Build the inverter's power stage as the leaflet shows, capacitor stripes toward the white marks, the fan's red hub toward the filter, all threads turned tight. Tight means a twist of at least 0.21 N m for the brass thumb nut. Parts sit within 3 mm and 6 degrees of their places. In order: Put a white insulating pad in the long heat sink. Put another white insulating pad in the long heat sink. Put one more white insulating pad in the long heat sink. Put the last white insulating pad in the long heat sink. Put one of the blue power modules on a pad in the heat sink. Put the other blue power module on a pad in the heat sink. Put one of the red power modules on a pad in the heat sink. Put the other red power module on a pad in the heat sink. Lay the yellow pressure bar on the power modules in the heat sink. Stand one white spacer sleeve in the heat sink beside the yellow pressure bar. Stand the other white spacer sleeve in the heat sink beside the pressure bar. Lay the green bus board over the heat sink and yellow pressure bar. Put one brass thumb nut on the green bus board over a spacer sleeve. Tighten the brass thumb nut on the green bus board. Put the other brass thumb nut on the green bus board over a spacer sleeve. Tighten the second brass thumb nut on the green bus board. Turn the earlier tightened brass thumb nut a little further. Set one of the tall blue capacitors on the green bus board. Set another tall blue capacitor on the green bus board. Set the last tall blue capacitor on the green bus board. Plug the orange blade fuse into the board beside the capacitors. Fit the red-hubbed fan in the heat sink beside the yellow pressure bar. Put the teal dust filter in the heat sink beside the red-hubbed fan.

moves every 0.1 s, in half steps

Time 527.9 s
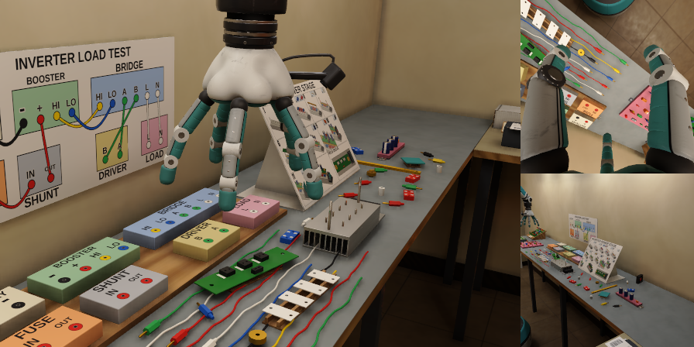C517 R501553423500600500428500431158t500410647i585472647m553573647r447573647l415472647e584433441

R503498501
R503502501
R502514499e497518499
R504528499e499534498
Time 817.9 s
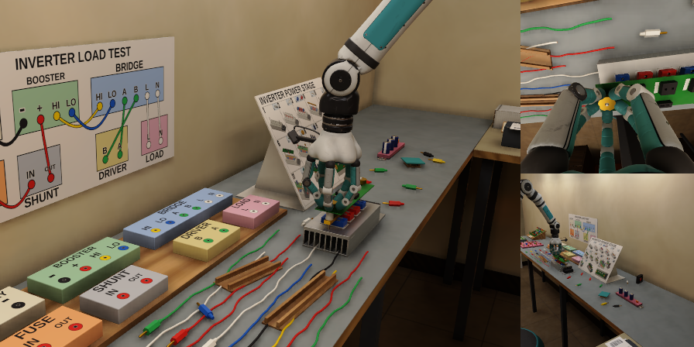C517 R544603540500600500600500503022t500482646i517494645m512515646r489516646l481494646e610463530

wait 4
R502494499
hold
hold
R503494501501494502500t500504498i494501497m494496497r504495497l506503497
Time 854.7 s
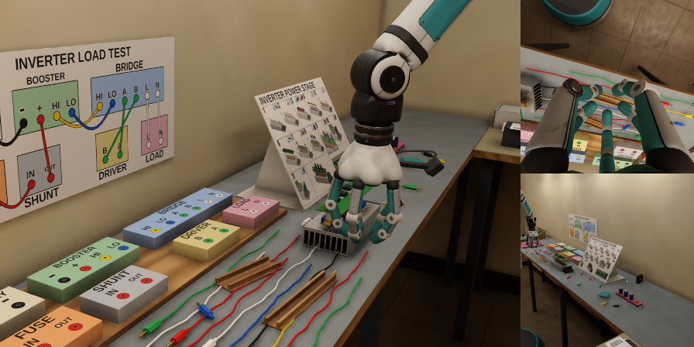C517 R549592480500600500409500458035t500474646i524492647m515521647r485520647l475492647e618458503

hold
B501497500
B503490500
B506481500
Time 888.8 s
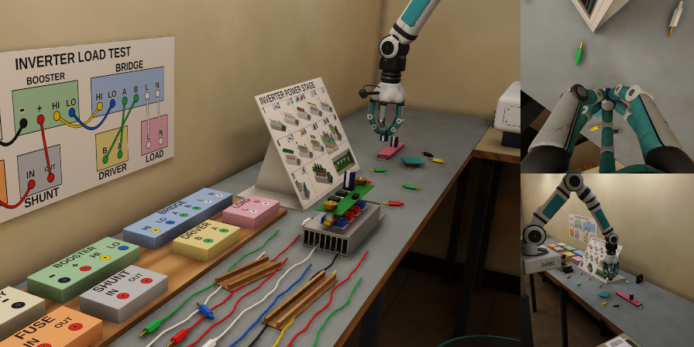C517 R603601701500600501545499589019t500484646i516494646m510515646r490515647l484495646e648457662

R461472406
R461474406
R461474406
R461474406
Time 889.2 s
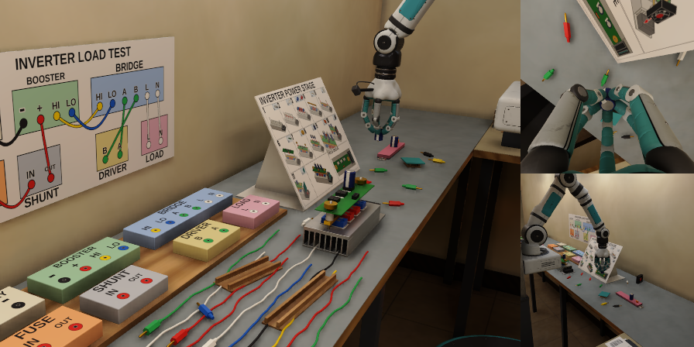C517 R594595681500600501545499589019t500484646i516494646m510515646r490515647l484495646e647452650

R461476406
R461478406
R463476405
R463476405i480508487r512481487
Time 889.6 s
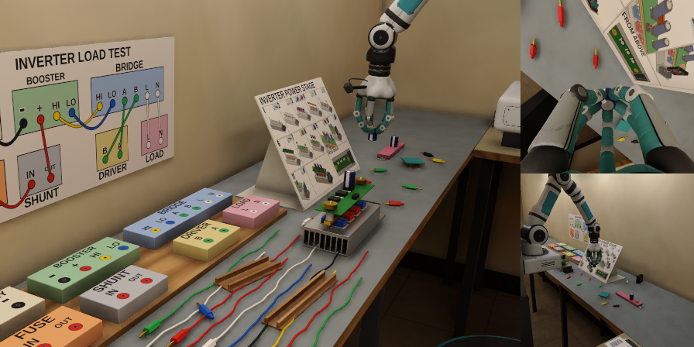C517 R586591662500600501545499589019t500484646i516494646m510515646r490515647l484495646e647449640

R465478404
R465478404498502501500
R465478404m488481487r513481487l518508489
R465478406
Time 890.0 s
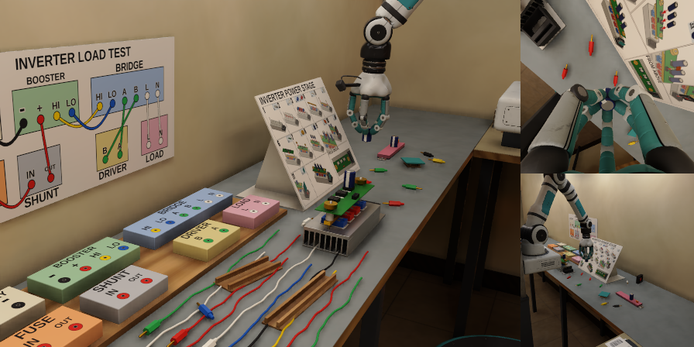C517 R578587641500600501546499589019t500484646i516495646m510515646r490515647l484495646e646449631

R467478405
R468478403
R470480402
R470480402
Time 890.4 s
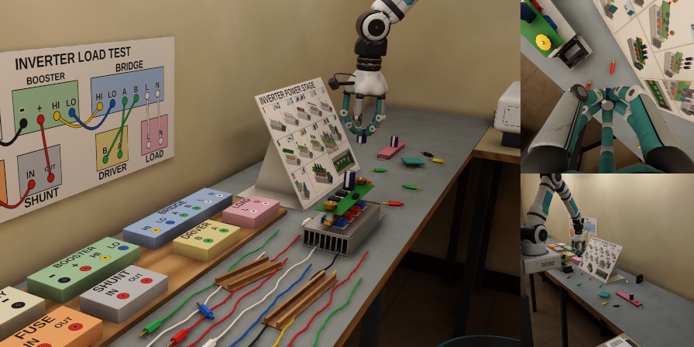C517 R570582617500600501546499589019t500484646i516495646m510515646r490515647l484495646e645449623

R470482402
R470482402
R472486401
R472488401
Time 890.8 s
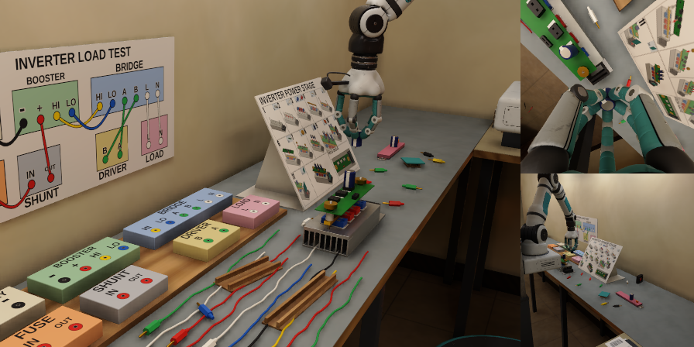C517 R563579595500600501546499589019t500484646i516495646m510515646r490515647l484495646e641452615

R472494401
R472500401
R470512402
R472524406
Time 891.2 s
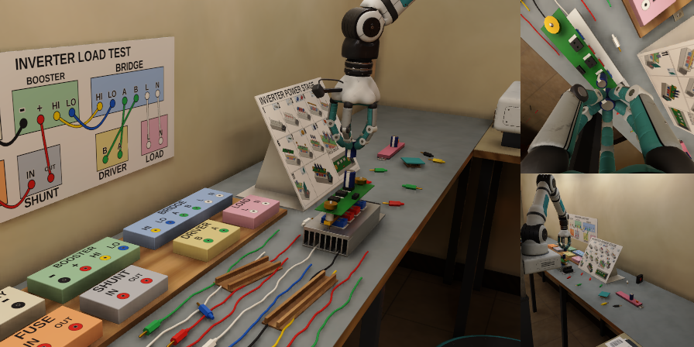C517 R557581574500600501546499589019t500484646i516495646m510515646r490515647l484495646e635458605

R474540422
R479552442
R487552466
R495540487
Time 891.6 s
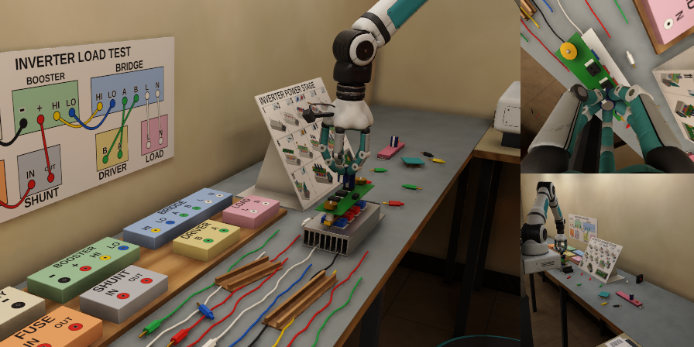C517 R552591563501600501546499589019t500484646i516495646m510515646r490515647l484495646e628468597

R499520498
hold
R503498501
Rt500513493i480509486l518508488
hold
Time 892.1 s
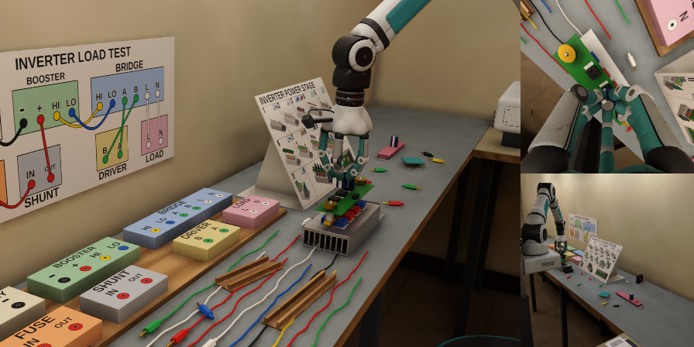C517 R552593562500600500546500589019t500484646i516495646m510515646r490515647l484495646e627469597

hold
hold
R505496502
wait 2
R501498502
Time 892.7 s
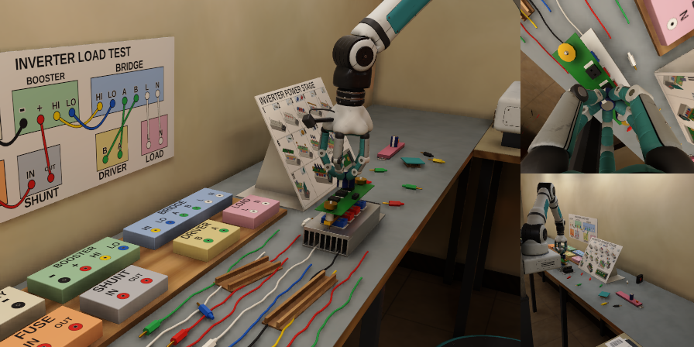C517 R552593562500600500546500589019t500484646i516495646m510515646r490515647l484495646e627469597

hold
R503500501499500503500t500519489i473511480m483475480r517475479l525511481
R505502502496500506500t500523485i468513474m480471474r521470473l530513476
R506502504496500506500t500523485i468513473m480471473r521470472l531513475
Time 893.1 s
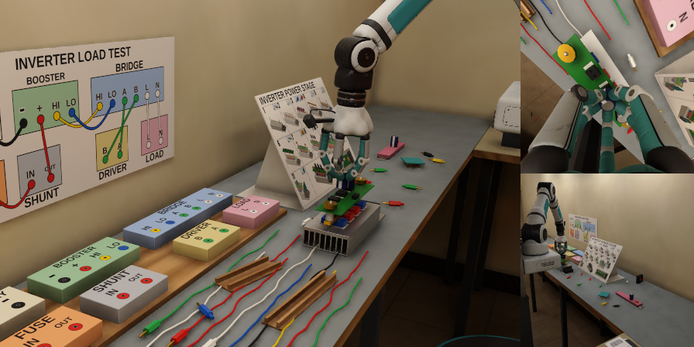C517 R552594563498600498546503589018t500484646i516495646m510515646r490515647l484495646e627469597

R504502505497500503500
R503504501
R502506499
R503504501
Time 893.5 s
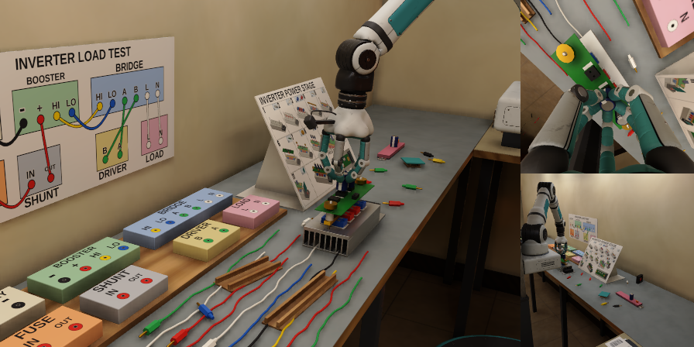C517 R552595563497600498546504589018t500484646i516495646m510515646r490515646l484495646e627468597

R503504501
R503506501
R503510501
R503512501
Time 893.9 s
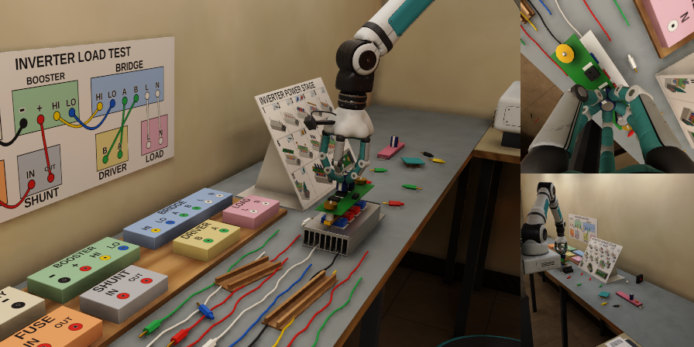C517 R552596563497600497546504589018t500484646i516495646m510515646r490515646l484495646e627469597

R503516501
R501518502
R501518502
R501514502
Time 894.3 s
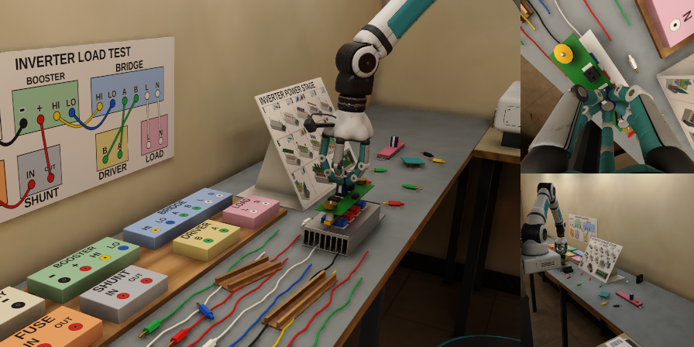C517 R552597563497600497546504589018t500484646i516495646m510515646r490515646l484495645e626470597

Rt500524484i468510475m480471474r521470473l532510475
R503512501
R503506501
R501502502
R501500502
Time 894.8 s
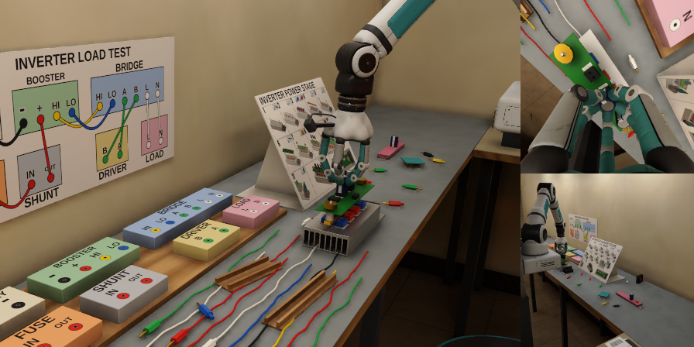C517 R552597563497600498546504589018t500484646i516495646m510515646r490514646l484495645e626469597

R501498502
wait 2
Rt500514492i481506488m488482488r513482487l519506488
Rt500501499i498501499m499498499r501498499l502501499
Rt500499500i501500500m500501500r500501500l499500500
hold
Rt500500499m500500499r500500499
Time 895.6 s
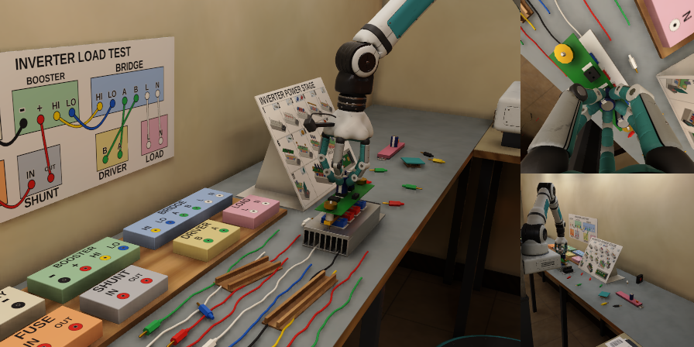C517 R552597563497600498546504589023t500482646i518494646m511517647r488517647l482494646e626469597

Rt500499499i500500499l500500499
Rt500496499i504499499m503503499r498502499l497499499
Rt500494501i506498500m504503500r497503500l495498500
Rr497504500l495498501
Rt500498501i502499501r499502500l498499501
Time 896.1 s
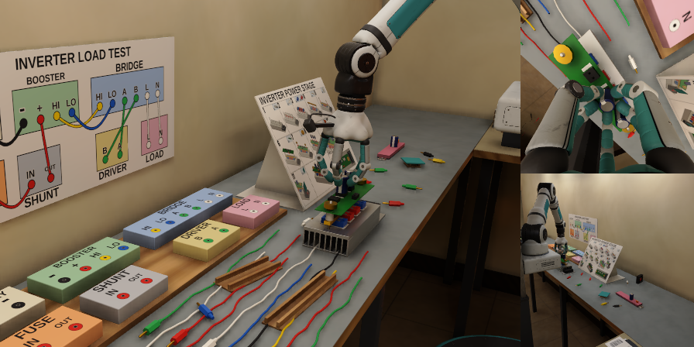C517 R552597563497600498546504589031t500477646i522493646m514519646r486519646l478493646e626469597

hold
Rr500499500
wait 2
R503480503t500499500i501500500r500501500l499500500
R504464509
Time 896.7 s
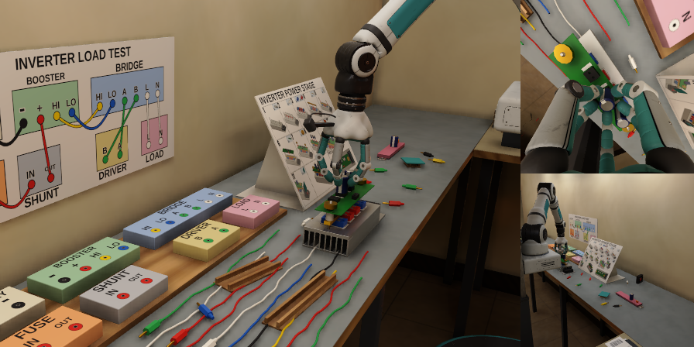C517 R552596563497600498546504589032t500476647i523492646m515520646r486520646l477492646e627469597

R508464531t500499500
R512474558
R520480583
R527486597
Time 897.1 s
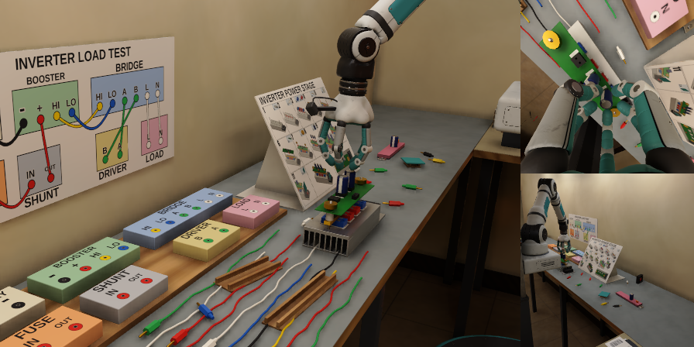C517 R553590572497600497546504589033t500475647i523492646m515520646r486520646l476492646e631462604

R534492603
R538496603
R542500602502500499500
R542504602
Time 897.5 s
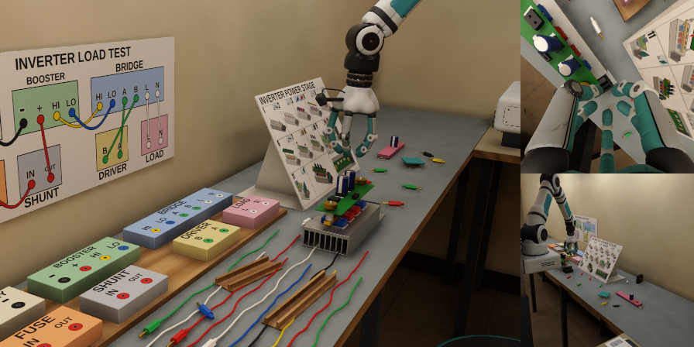C517 R562589597497600497546504589033t500475647i523492646m515520646r486520646l476492646e636456614

R544506601
R546506600501500497500
R544506601
R544508601
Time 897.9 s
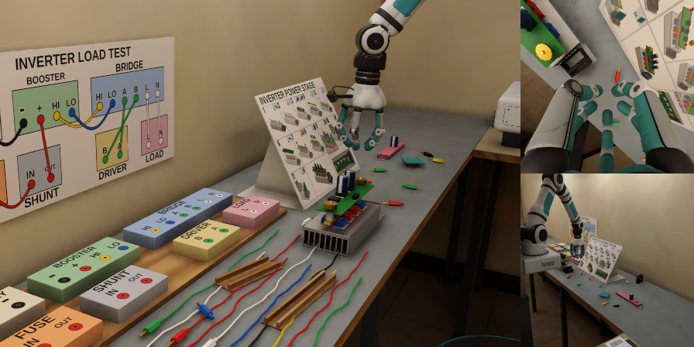C517 R570591619498600497546503589034t500475647i523492646m515520646r486520646l476492646e640452623

R546508600
R546510600
R544510601
R546510600502500499500
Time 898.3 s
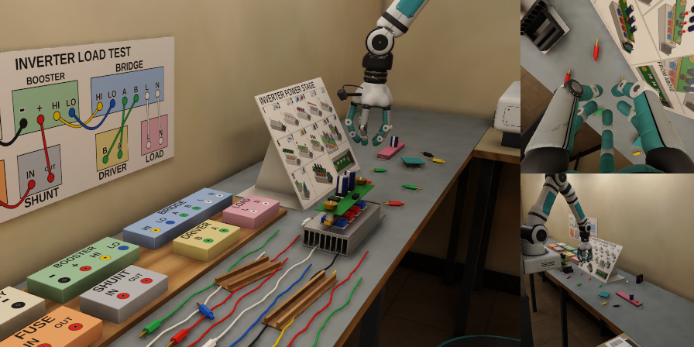C517 R579593640498600497546503589034t500475647i523492646m515520646r486520646l476492646e643450632

R546510600
R543510599
R543512599504500499500
R544512601
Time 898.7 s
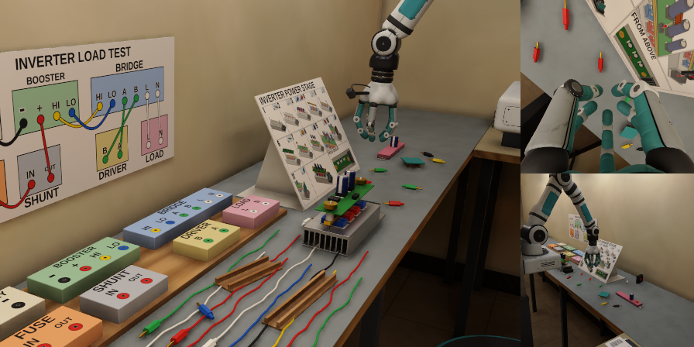C517 R587595659498600498546503589034t500475647i523492646m515520646r486520646l476492646e646451642

R542510602502498499500
R542510602
R542512602502500499500
R540512602
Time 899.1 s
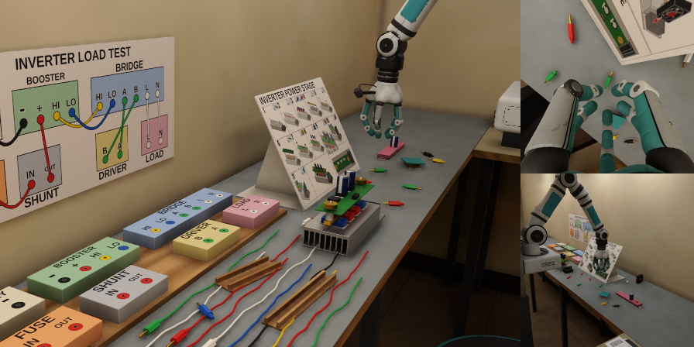C517 R596598681498600498545502589034t500475647i523492646m515520646r486520646l476492646e647453652

R539512601
R541512600502500499500
R541512600
R539512601
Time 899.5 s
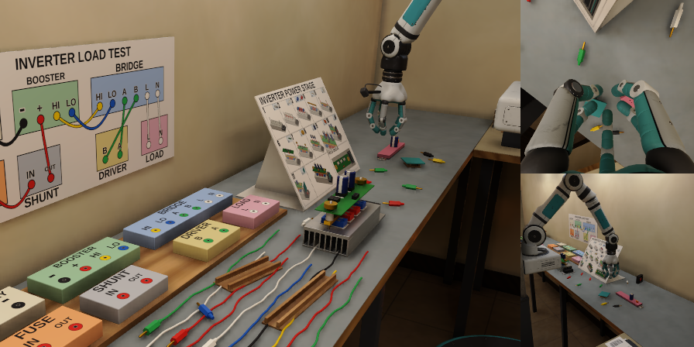C517 R605601706499600499545502589034t500475647i523492646m515520646r486520646l476492646e649457664

R539514601502500499500
R541516600
R543518599
R542520597502500499500
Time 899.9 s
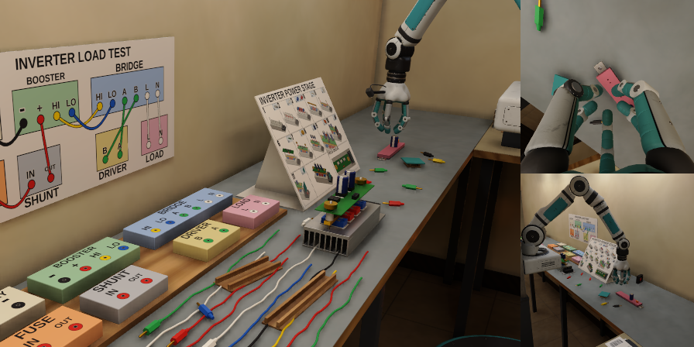C517 R613605726499600499545501589034t500475647i523492646m515520646r486520646l476492646e652464676

R542520591
R540520581
R532518560
R524516540
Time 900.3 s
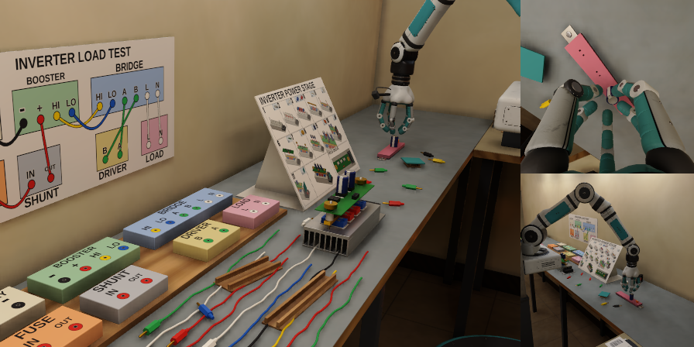C517 R621609745499600499545501589034t500475647i523492646m515520646r486520646l476492646e655472686

R514508518
R504500505502500499500
hold
hold
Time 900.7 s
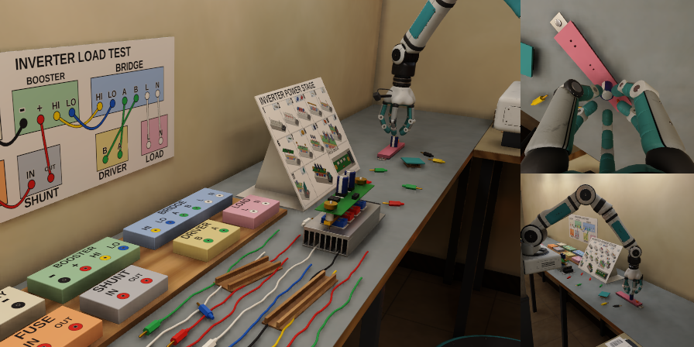C517 R623611749500600500545500589034t500475647i523492646m515520646r486520646l476492646e655473688

R501498497
hold
R501498497
R500498496
hold
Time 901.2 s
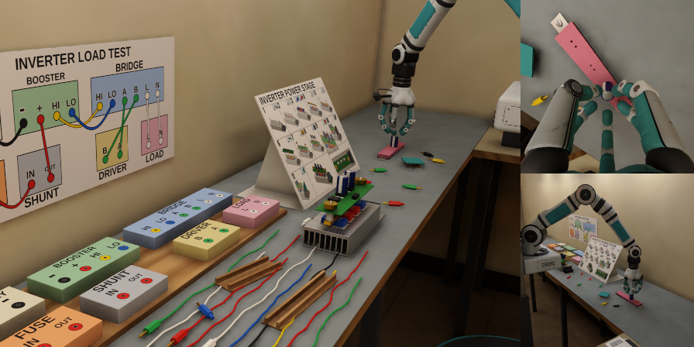C517 R623611748500600500545500589034t500475647i523492646m515520646r486520646l476492646e655473688

hold
hold
R499512498
R497526499500502500500
R497528499
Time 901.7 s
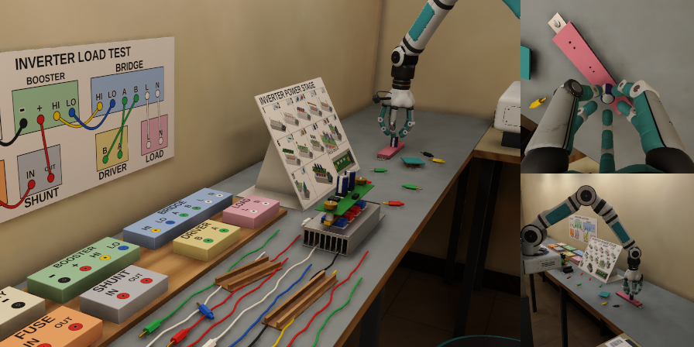C517 R623614748500600500546500589034t500475647i523492646m515520646r486520646l476492646e655475689

R499520498
R501510497
hold
hold
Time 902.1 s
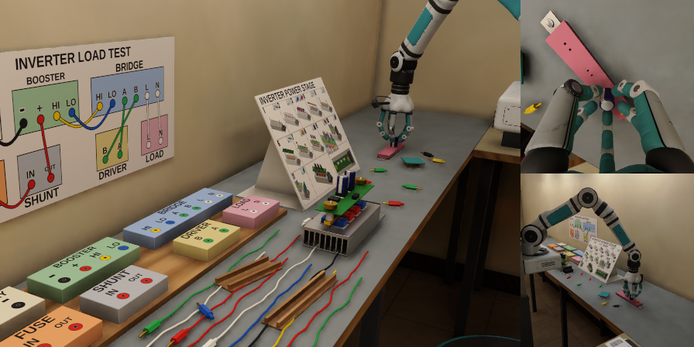C517 R623617748500600500546500589034t500475647i523492646m515520646r486520646l476492646e654477690

hold
Rt500503500i497501500m498498500r501497500l503501500
Rt500507500i494502500m496495500r504495500l506502500
Rt500510500i491503500m494493500r505492500l509503500
Rt500501499i498501499m499499499r501498499l502501499
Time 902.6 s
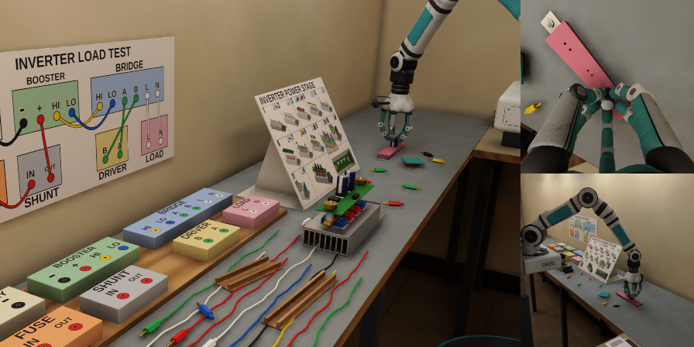C517 R623617748500600500546500589022t500482647i518494647m511516647r488516647l482494647e654477690

Rt500505496i491503495m495493495r505492495l509503495
Rt500511493i485505490m490486490r510486490l516505490
Rt500514493i481506489m488483489r512484489l520507489
Rl519507489
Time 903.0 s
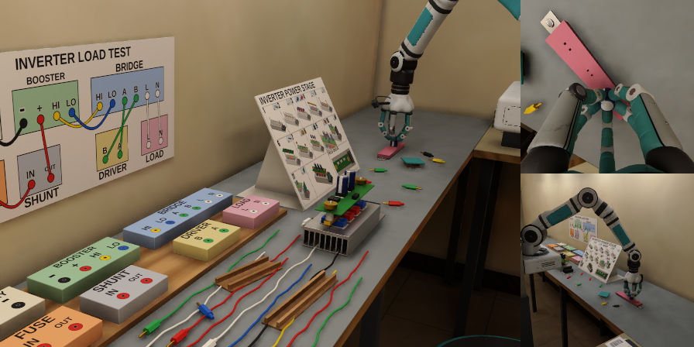C517 R623617748500600500546500589019t500483645i516494645m510514645r489515645l483494645e654477690

hold
Rr511484489
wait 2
R501484491
R498472479
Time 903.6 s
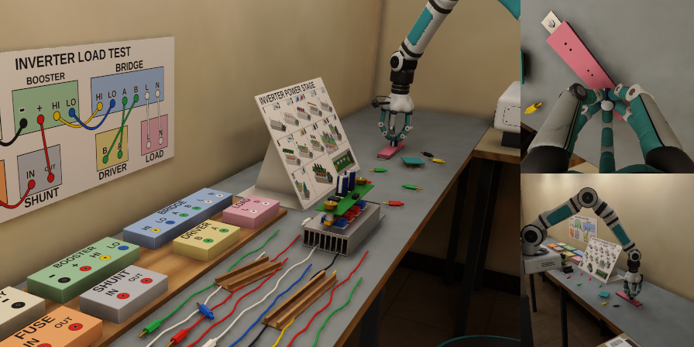C517 R623616748500600500546500589019t500483645i516494645m510514645r490515645l483494646e654476689

R493468449
R486472422
R481474402
R476476395
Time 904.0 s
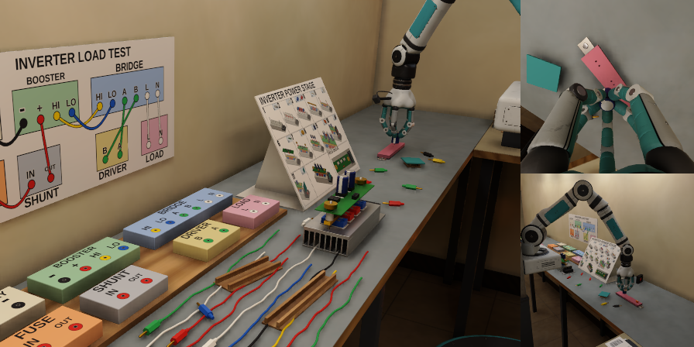C517 R620610733500600500546500589019t500483645i516494645m510514645r490515645l483494646e653467680

R471476393
R467476395
R465476395
R464476398
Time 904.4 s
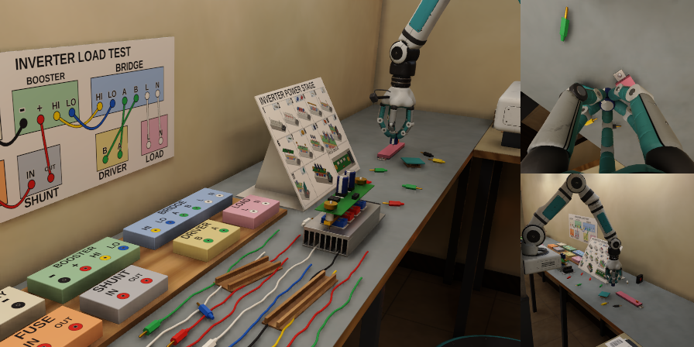C517 R613605710500600500546500589019t500483645i516494645m510514645r490515645l483494646e651458667

R462476399
R459478400
R456478399
R456480399i483507489m489484489
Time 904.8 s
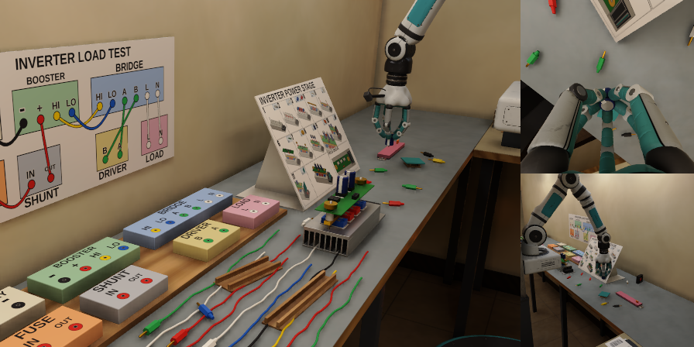C517 R604601688500600501546500589019t500483645i516494645m510514645r490515645l483494646e649453654

R457480401
R455478402
R455480402
R455480402
